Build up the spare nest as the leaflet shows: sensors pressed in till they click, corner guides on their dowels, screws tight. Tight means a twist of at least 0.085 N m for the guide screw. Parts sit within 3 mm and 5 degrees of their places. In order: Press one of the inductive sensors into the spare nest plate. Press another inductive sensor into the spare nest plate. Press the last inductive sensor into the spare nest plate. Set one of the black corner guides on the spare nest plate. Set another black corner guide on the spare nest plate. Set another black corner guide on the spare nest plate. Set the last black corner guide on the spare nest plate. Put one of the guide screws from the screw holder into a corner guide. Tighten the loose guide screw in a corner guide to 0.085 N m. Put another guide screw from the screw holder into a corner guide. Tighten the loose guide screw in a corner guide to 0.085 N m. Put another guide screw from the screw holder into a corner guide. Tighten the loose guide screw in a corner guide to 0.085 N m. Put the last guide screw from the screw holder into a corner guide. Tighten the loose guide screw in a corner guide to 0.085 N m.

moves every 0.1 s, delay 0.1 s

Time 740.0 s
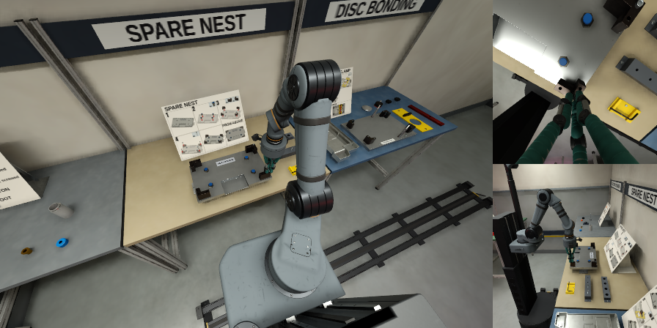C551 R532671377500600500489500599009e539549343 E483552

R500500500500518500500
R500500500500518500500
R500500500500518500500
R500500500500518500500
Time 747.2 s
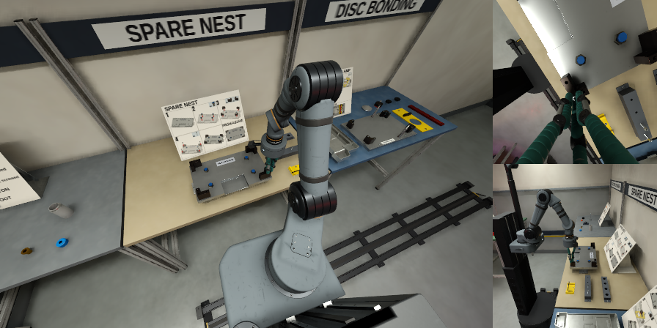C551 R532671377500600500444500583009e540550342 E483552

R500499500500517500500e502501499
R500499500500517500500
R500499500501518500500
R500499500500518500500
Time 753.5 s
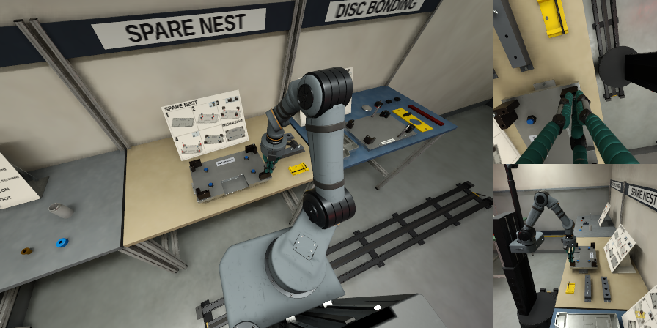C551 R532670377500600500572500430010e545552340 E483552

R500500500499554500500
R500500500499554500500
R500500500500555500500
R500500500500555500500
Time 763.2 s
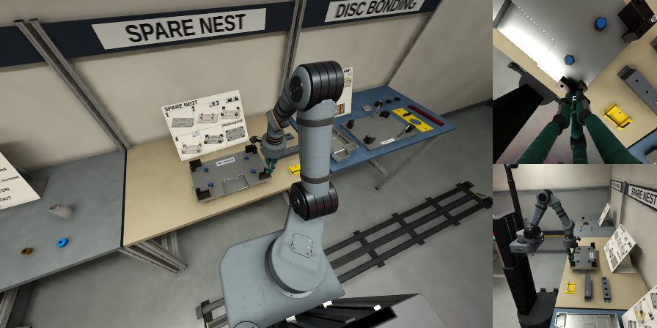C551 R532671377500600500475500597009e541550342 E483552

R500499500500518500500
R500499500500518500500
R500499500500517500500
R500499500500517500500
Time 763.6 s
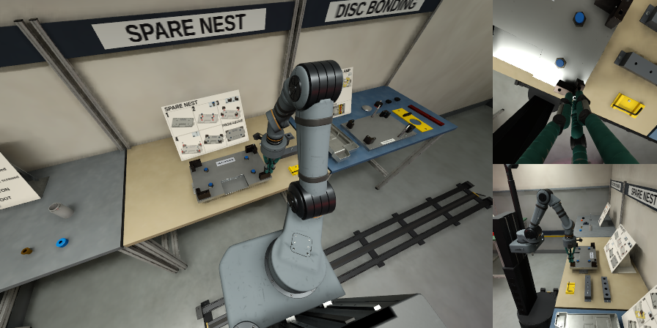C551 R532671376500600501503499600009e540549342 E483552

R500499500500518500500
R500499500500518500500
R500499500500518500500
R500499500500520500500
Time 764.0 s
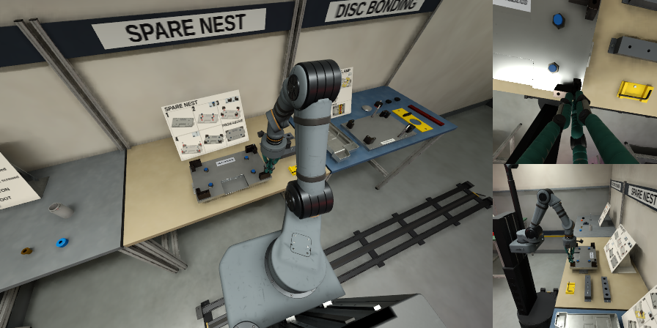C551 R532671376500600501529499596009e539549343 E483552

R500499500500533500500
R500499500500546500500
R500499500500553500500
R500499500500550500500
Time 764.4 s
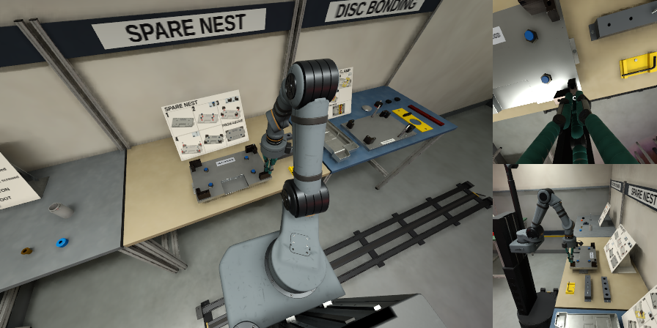C551 R532671376500600501572499570009e538549343 E483552

R500499500500531500500
R500499500500511500500
hold
hold
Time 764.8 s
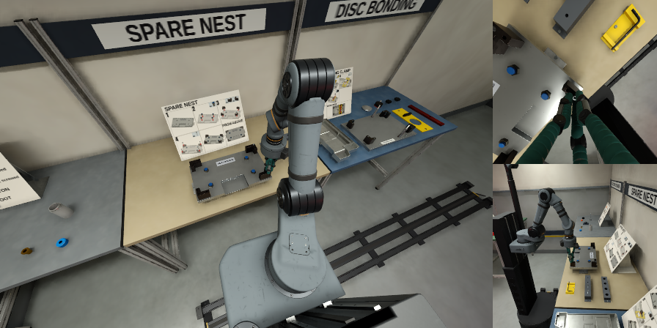C551 R532671376500600501596500529009e536548343 E483552

hold
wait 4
R500498500500496500514
R500498500500488500510
R500499500500471500500e506501499
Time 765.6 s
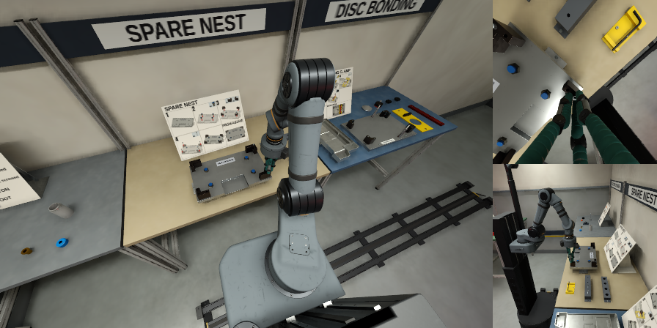C551 R532670377500600501594500533012e536548343 E483552

R500500500500455500500
R501500500500447500500
R500500500500446500500
R500500499500446500500
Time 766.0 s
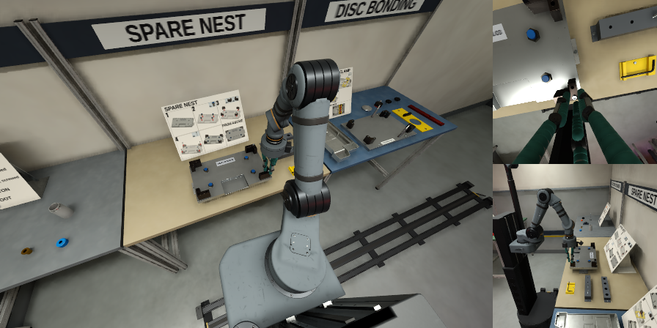C551 R532670377500600501553499585019e538549342 E483552

R500500499500446500500
R500500500499446500500
R500500500499446500500
R500500500500445500500
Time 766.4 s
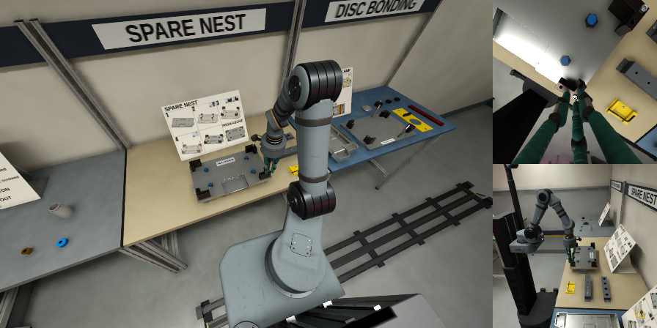C551 R532670377501600500473500596019e540549342 E483552

R500500500500445501500
R500500500500446501500
R500500500500446500500
R500500500500446500500
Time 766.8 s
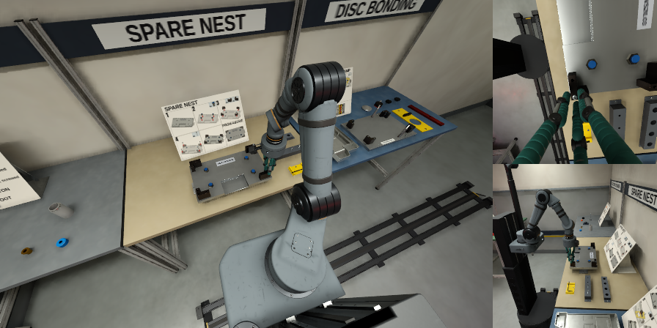C551 R532670377500600500416500554019e542550342 E483552

R500500500500446500500
R500500500500446500500
R500500500500446500500
R500500500500446500500e505504498
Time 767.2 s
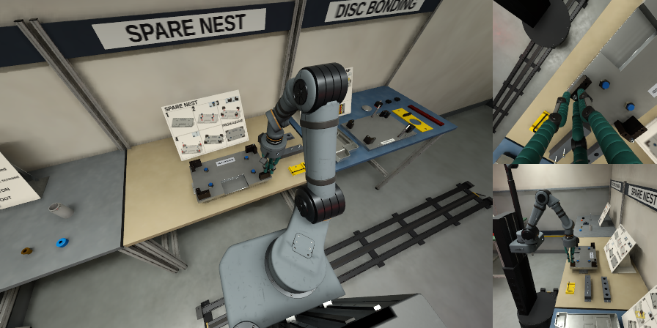C551 R532670377500600501406501465019e543550341 E483552

R500500500499446500500
R500500499499446500500
R500500500500446500500
R500500500500446500500
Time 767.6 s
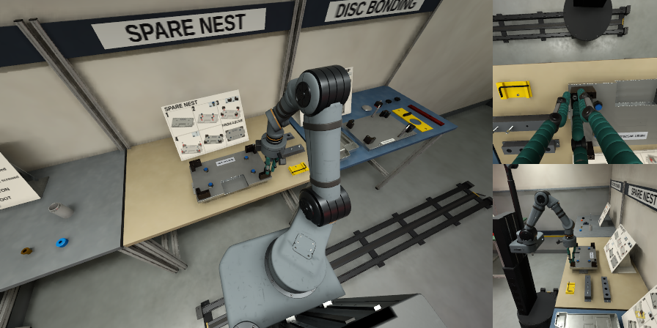C551 R532670377500600500452500412019e544551341 E483552

R500500500500446500500
R500500500500445500500
R500500500500445500500
R500500500500446500500
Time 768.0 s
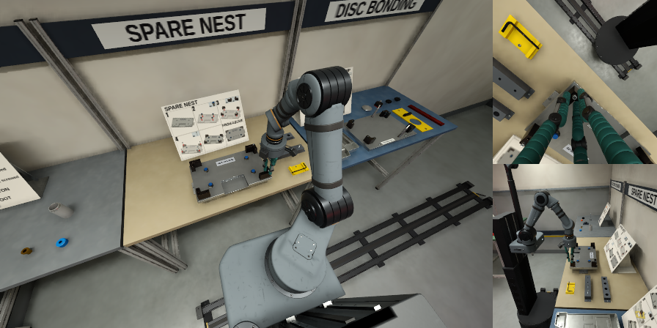C551 R532670377500600500542500409019e545552340 E483552

R500500500500450500500
R500500500500469500500
R500500500500489500500
hold
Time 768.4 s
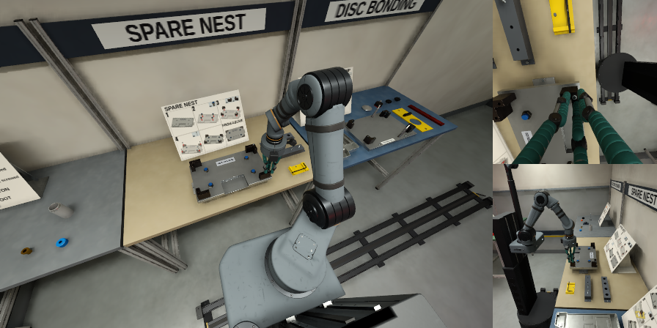C551 R532670376500600500585500448019e545552340 E483552

hold
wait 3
R500501500
hold
hold
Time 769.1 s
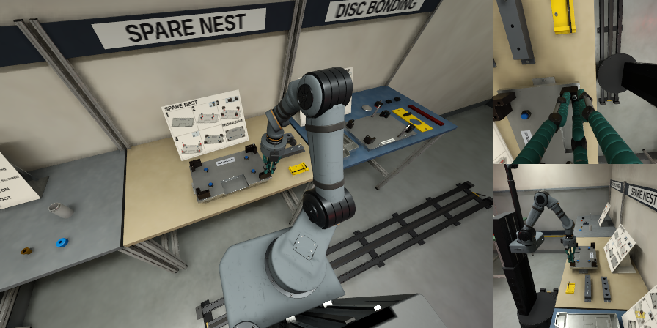C551 R532670377500600500585500448019e545552340 E483552

hold
R500500500500504500481
R500500500500512500500
R500500501500529500500
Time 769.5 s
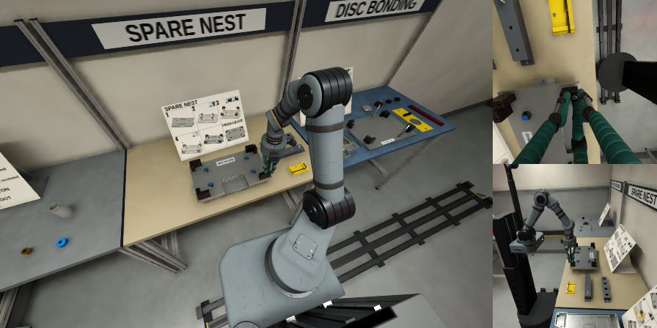C551 R532670377500600500583500444017e545552340 E483552

R500500500500546500500
R500500500500553500500
R500500500500554500500
R500500500500555500500e501501500
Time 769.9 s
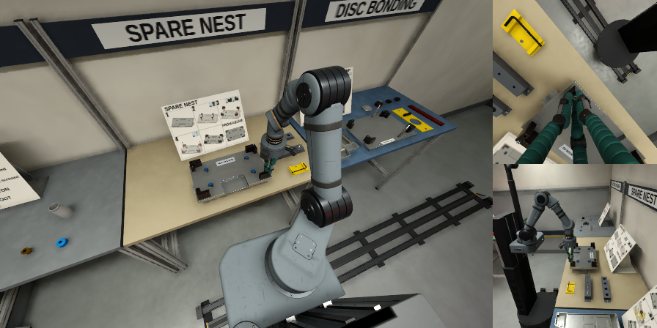C551 R532670377500600500529500404009e544552341 E483552

R500500500500555500500
R500500500500555501500
R500500500500555501500
R500500500500554500500
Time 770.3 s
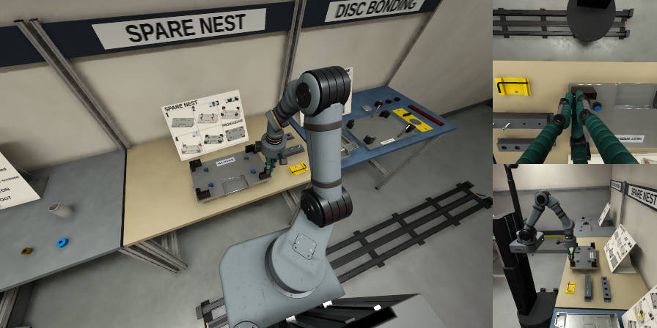C551 R532671377500600500448500414009e544552341 E483552

R500500500500554500500
R500500500500555500500
R500500500500555500500
R500500500500554500500
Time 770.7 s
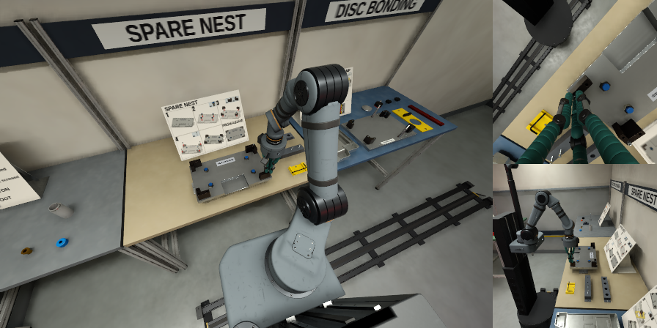C551 R532671377500600500404500470009e543551341 E483552

R500500500500554500500
R500500500500555500500
R500500500500551500500
R500499500500531500500
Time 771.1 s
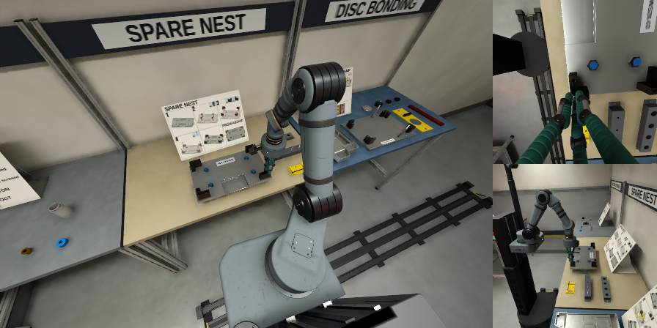C551 R532671377500600500419500559009e542550342 E483552

R500499500500511500500
hold
hold
hold
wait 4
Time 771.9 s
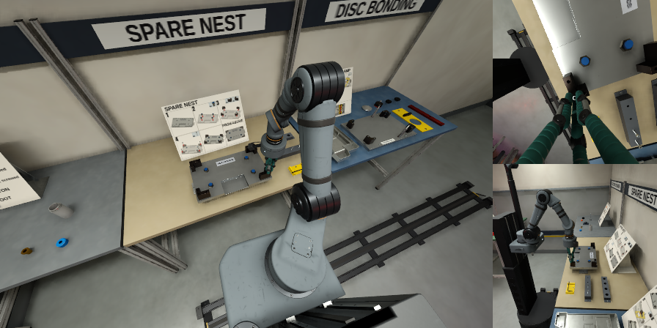C551 R532671377500600500431500572009e541550342 E483552

R500498500500522500500
R500498500500544500500
R500498500500551500500
R500498500501551500500
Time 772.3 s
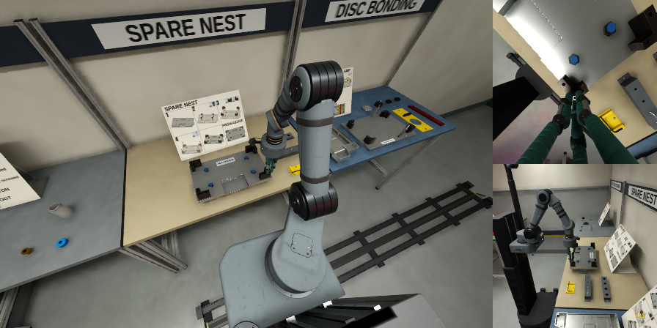C551 R532671376500600500467500594009e541550342 E483552

R500498500500552500500
R500498500500552500500e499499499
R500498500500552500500
R500498500500550500500
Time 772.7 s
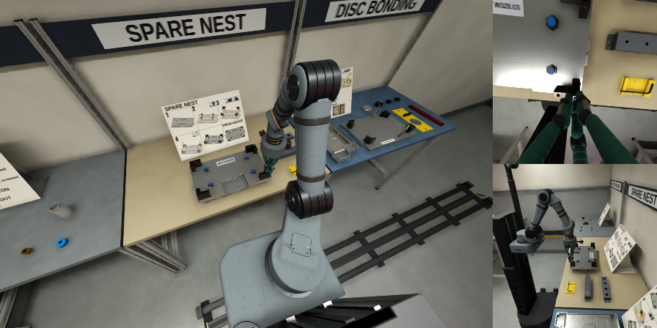C551 R532671376500600500543500590009e539549343 E483552

R500499500500538500500
R500500500500483500500
hold
hold
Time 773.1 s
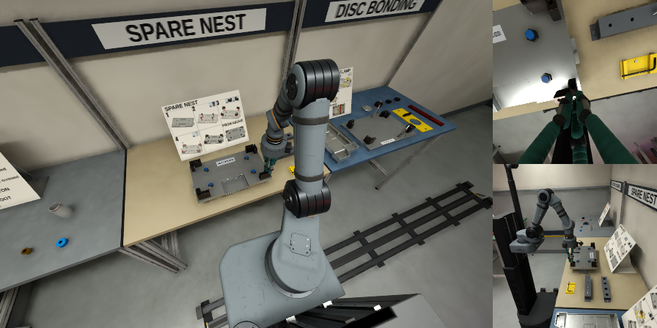C551 R532671377500600500563500578009e539549343 E483552

hold
hold
R500500500500500500515
hold
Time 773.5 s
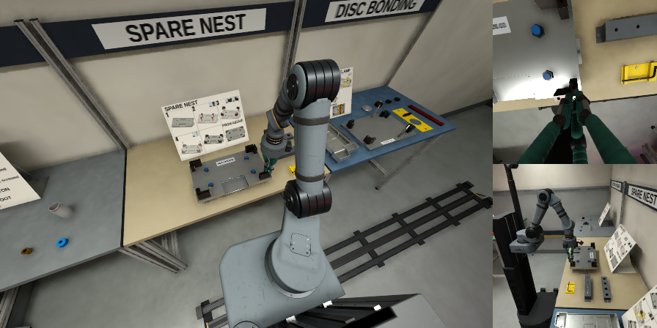C551 R532671377500600500555500584009e539549343 E483552

hold
hold
hold
hold
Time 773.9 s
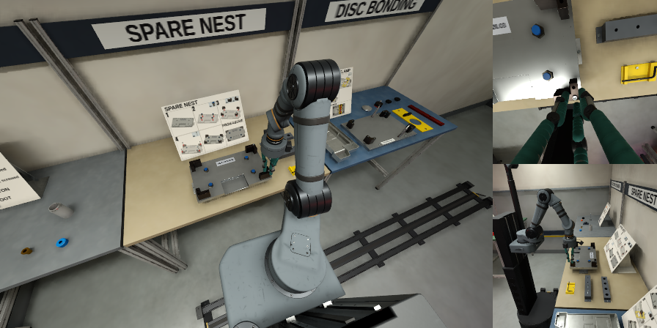C551 R532671377500600500555500584024e539549343 E483552

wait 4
R500501500
hold
hold
R500494500
R500486501
R504483505500496500500
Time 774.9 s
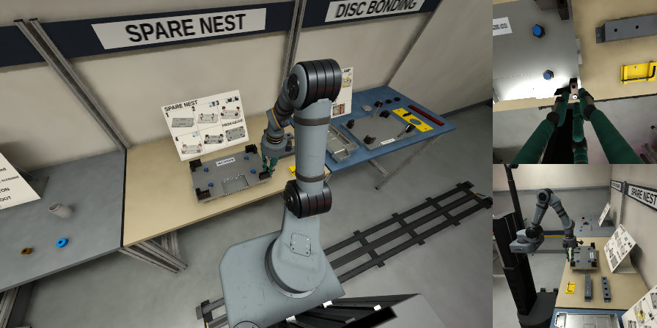C551 R532670376500600500555500584024e539549342 E483552

R509485511500490500500
R518491523500481500500
R526498534500472500500
R533501543500464500500
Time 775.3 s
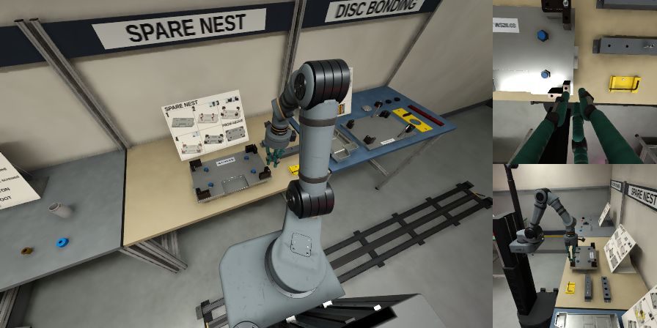C551 R536663382500600500541500591024e543548341 E483552

R537500548501459500500
R539500550501457500500
R539502550501457500500
R538508550502458500500
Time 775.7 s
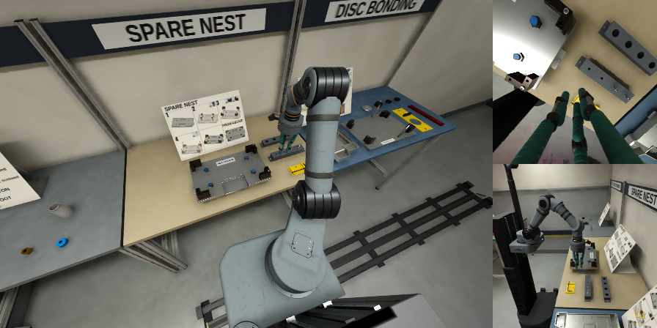C551 R554664405500600499475501597024e551557354 E483552

R536515548502460500500
R529523539502467500500
R521528529502475499500
R513523518502485499500
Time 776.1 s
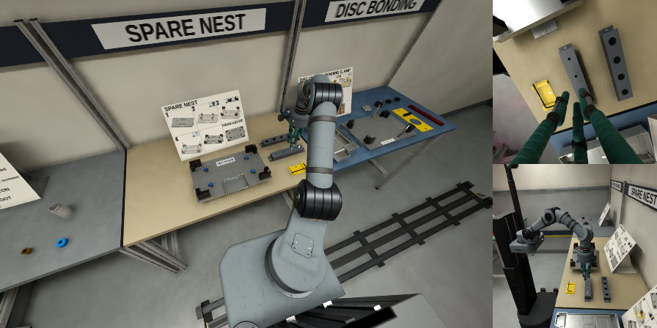C551 R568671422499600499429500570024e560574368 E483552

R505514509502493500500
R501506503
R500502501
hold
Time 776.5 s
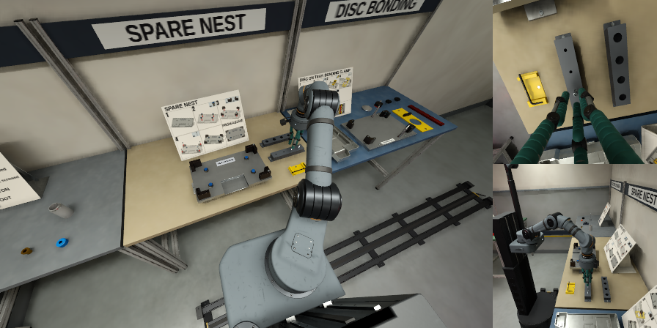C551 R570677426499600500422500563024e562581372 E483552

hold
hold
hold
R500502501
R500505501500500499500
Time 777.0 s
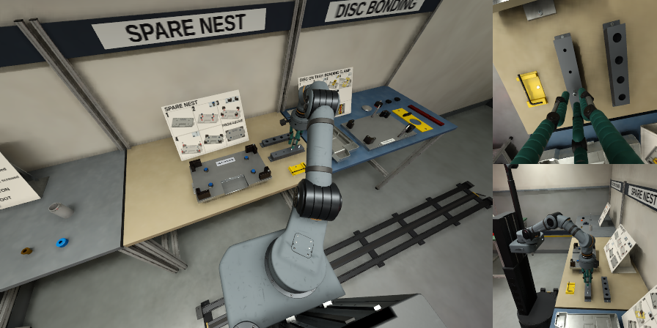C551 R570677426500600500422499563024e562581372 E483552

R500508501
R500510500
R500509500
R501506500
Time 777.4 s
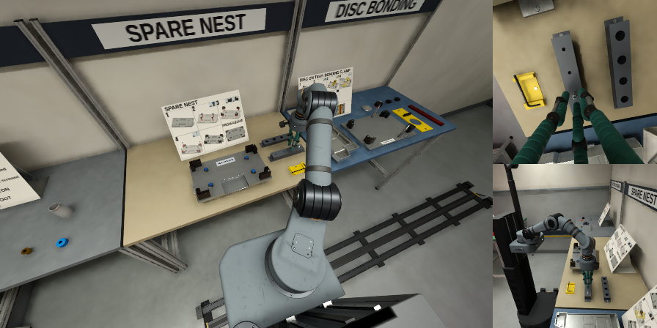C551 R570680426501600500422500563024e562582373 E483552

R500503500
R500501500
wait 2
R500500500500500500476
hold
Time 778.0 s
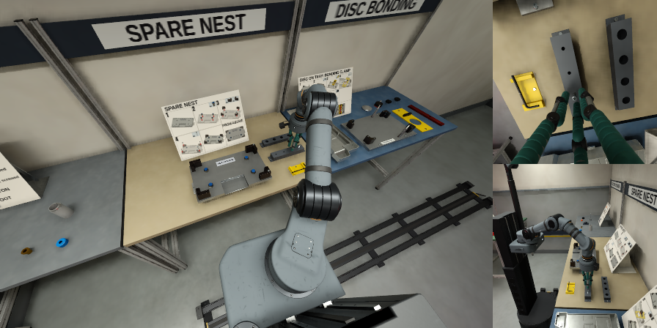C551 R570682426500600500422500563024e562583373 E483552

hold
hold
hold
hold
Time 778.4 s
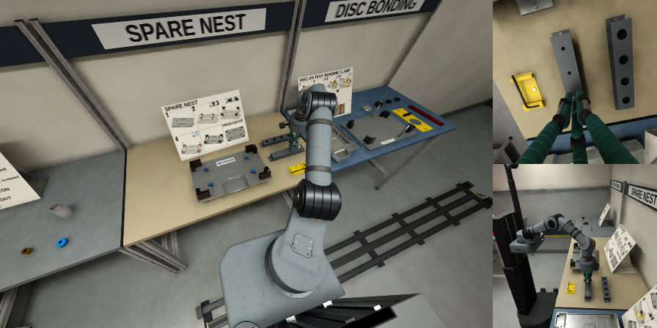C551 R570682426500600500422500563010e562583373 E483552

hold
hold
hold
hold
R500493500
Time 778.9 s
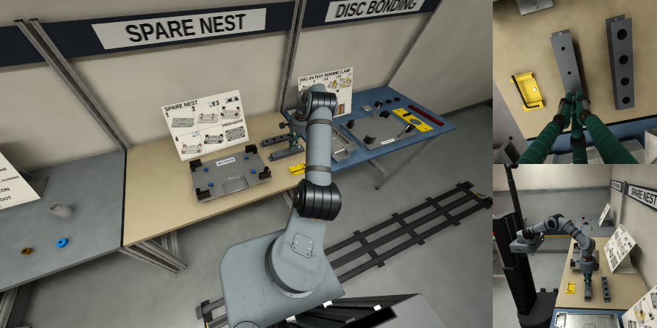C551 R570682426500600500422500563009e562583373 E483552

R500483500
R498469499500499500500
R495458499500496500500
R485453496499489500500
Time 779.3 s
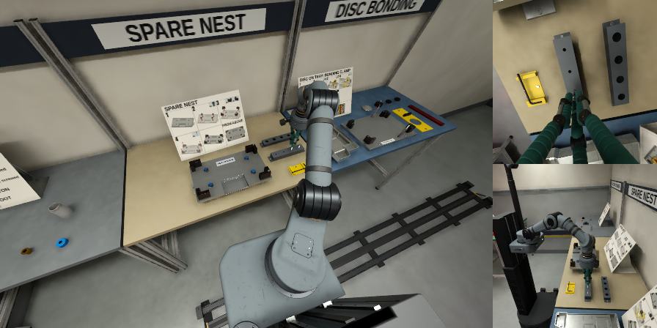C551 R570677426500600501422500563009e561579371 E483552

R474453493499480500500
R459463489499468499500
R447476485499459500500e475481486
R440489484499454500500e473487487
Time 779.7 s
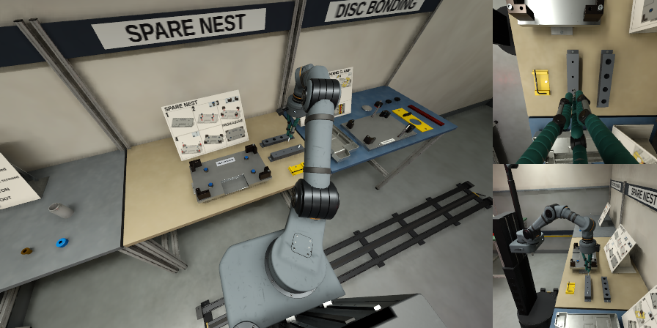C551 R559655424500600501407500536009e554569366 E483552

R439497483499452500500
R438500483499451500500
R438500483499451500500
R438501483499451501500
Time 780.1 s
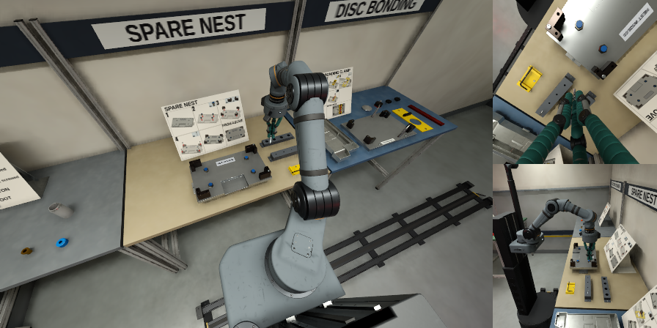C551 R533652417501600501406501466009e542563360 E483552

R438501483499451501500
R438500484500452500500
R438500484500452500500
R438500483499451501500
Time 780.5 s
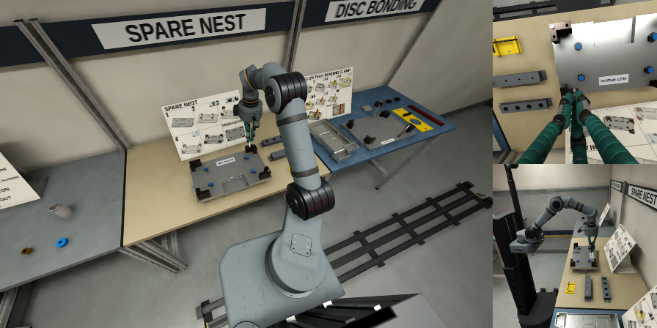C551 R506652409501600500454501411009e527562357 E483552

R439501483499451501500
R439501484500452501500
R439501484500452501500
R439500484500451500500
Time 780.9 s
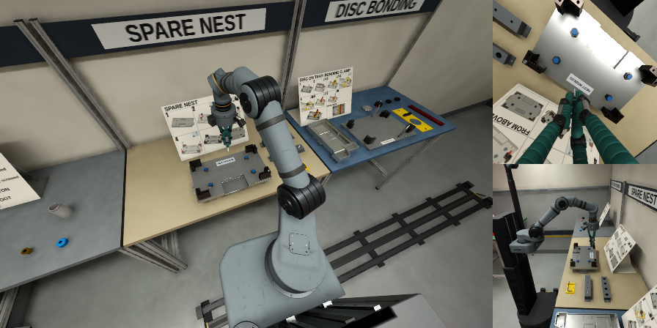C551 R479653402500600499526499404009e510565355 E483552

R439500484501451500500
R440500484501453501500
R444501485500455501500
R454504488500463501500
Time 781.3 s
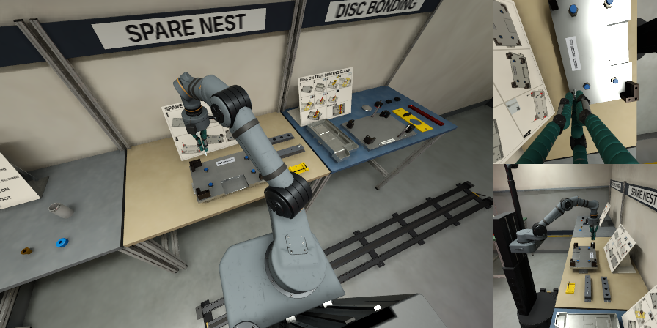C551 R455653396501600499579499439009e491571353 E483552

R465507492500473501500
R480509496500484501500
R492510498501492501500
R498506500
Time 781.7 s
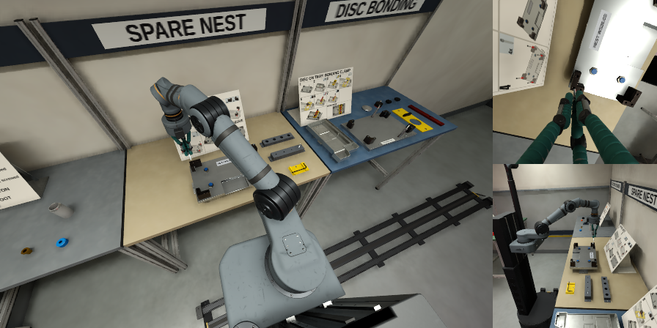C551 R436655391501600499599499486009e479577352 E483552

R500501500
R500500500
hold
hold
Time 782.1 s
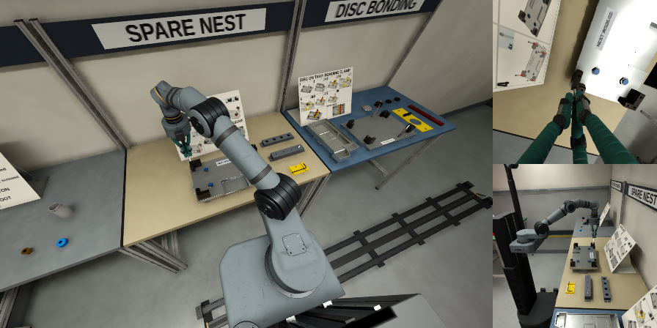C551 R436657391500600500599500489009e479577352 E483552

hold
R500501500
R500504500e502505501
R501505500
R501505501
R500506500
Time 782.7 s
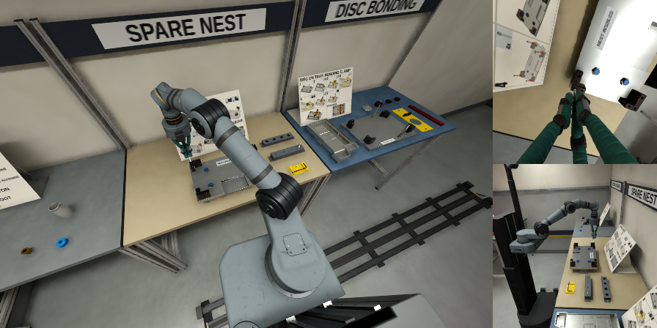C551 R436658391500600500599500489009e479579352 E483552

R500506500
R500506500
R500505500
R500503500
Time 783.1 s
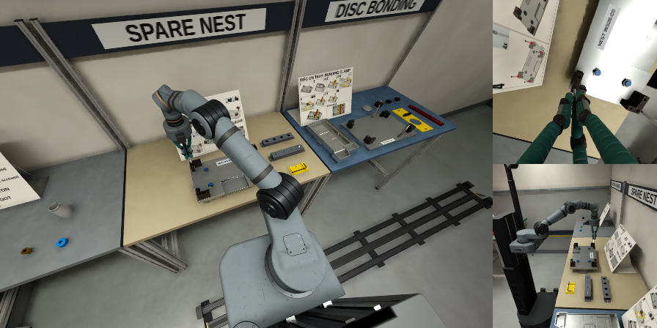C551 R436661391500600500599500489009e479580353 E483552

hold
hold
R500504500500496500500
R500508500500492500500
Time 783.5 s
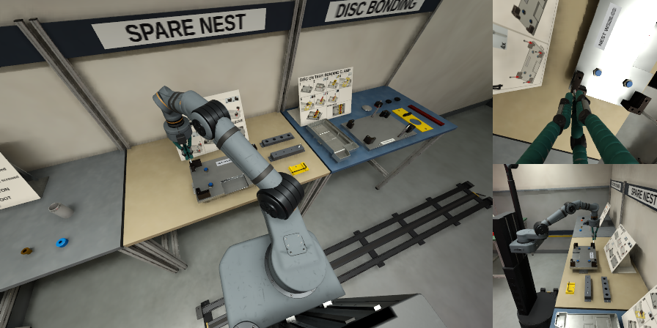C551 R436662391500600500599500489009e479580353 E483552

R499512500500490500500
R499514500501489500500
R499514499501489500500
R500510500500491500500
